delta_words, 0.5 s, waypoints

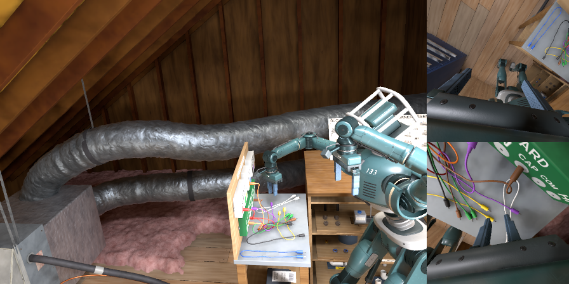R 224 921 1755, 2 100 1, -59 0 81, 28. L 399 590 1133, 0 100 0, -14 0 99, 110. Base. Camera 1038, -4 32 95, 99 11 0

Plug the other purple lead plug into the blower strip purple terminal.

R right 21 down 15 away 25 tipaway 8 ccw 19 tipright 8 L right 0 B500500500
